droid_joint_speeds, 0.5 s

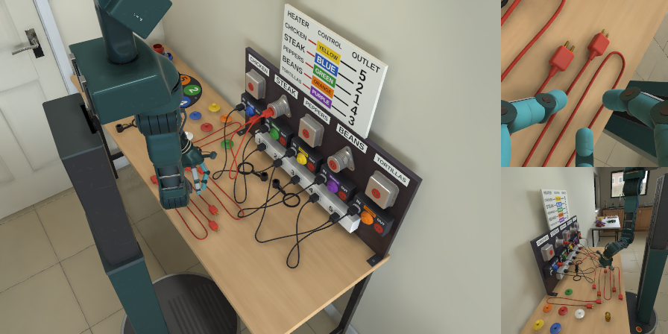R joints -73 -2 103 -37 -105 -144, 209 165 103, -10 -55 -83, -94 -23 26, 40, tips 0 -28 153, 25 14 152, -24 14 152. Torso joints 805. Base. Camera -110 -804 1308, 33 59 -73, 88 -48 1

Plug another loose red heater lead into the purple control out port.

[-0.17, 0.12, -0.69, -0.19, 0.26, -0.45, 0.73, 0.000, 0.000, 0.000, 0.000, 0.000, 0.000, 0.000, 0.000, 0.000, 0.000, 0.000, 0.000, 0.000]
